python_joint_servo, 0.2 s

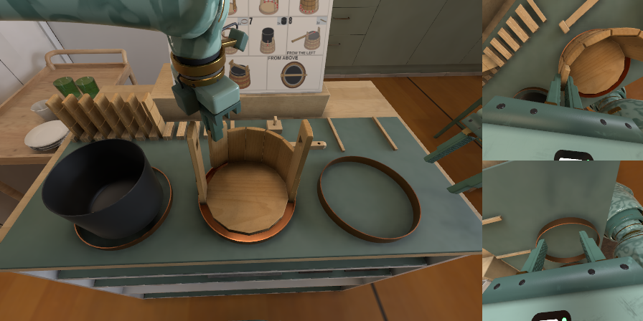R joints 54 91 -33 115 144 -105 147, 408 -395 103, 0 33 -94, -100 0 0, 60. L joints 129 20 -102 104 136 -95 57, 484 39 149, 9 -3 -100, -78 -62 -5, 9. Torso joints 207. Base. Camera 202 -3 413, 62 -2 -78, -3 -100 0
right.servo_j([0.937, 1.595, -0.579, 2.000, 2.522, -1.838, 2.569])
right.gripper.move(0.060)
left.servo_j([2.253, 0.352, -1.775, 1.807, 2.377, -1.666, 0.996])
left.gripper.move(0.009)
torso.move(0.207)
base.move(0.000, 0.000, 0.000)

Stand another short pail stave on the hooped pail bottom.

left.servo_j([2.244, 0.351, -1.778, 1.812, 2.364, -1.656, 0.999])
left.gripper.move(0.000)
